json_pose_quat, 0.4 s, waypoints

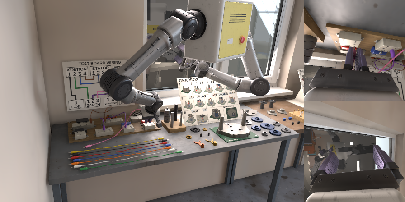R 283 -63 1185, 85 20 48, -52 38 76, 94. L 263 205 838, 49 -24 -84, 44 90 1, 9. Base. Camera -616 1082 1411, 65 -67 -35, -71 -70 3
{"right": {"position": [0.283, -0.063, 1.185], "rotation": [0.689, 0.206, 0.466, 0.515], "gripper": 0.094}, "left": {"position": [0.263, 0.205, 0.838], "rotation": [0.278, 0.216, 0.934, -0.062], "gripper": 0.009}, "base": [0.000, 0.000, 0.000]}

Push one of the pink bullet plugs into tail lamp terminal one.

{"left": {"position": [0.263, 0.205, 0.834], "rotation": [0.280, 0.215, 0.933, -0.065], "gripper": 0.000}}
